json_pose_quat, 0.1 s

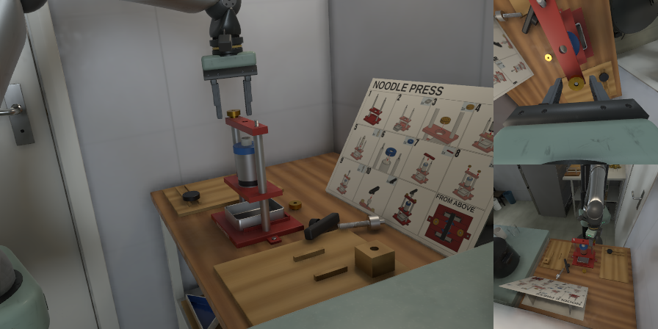R 579 -91 243, 0 0 -100, -81 58 0, 52. Base. Camera 10 -795 395, 61 73 -29, 74 -66 -10
{"arm": {"position": [0.579, -0.091, 0.243], "rotation": [0.001, -0.458, 0.889, 0.001], "gripper": 0.052}, "base": [0.000, 0.000, 0.000]}

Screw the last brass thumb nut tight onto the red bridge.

{"arm": {"position": [0.583, -0.094, 0.260], "rotation": [0.001, -0.471, 0.882, 0.001]}}
